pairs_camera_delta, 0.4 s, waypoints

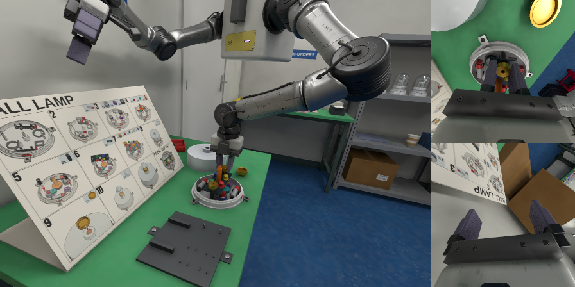R -305 -223 458, -7 94 -33, 66 -21 -72, 94. L 31 72 674, -7 93 36, 94 18 -29, 25. Base. Camera 380, 7 -93 -36

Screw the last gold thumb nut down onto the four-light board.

R: position x=+0 y=+0 z=+0 | L: rotation rx=+0.2 ry=+0.1 rz=-0.2 grip=+15 | base forward=+0 left=+0 turn_left=+0.0
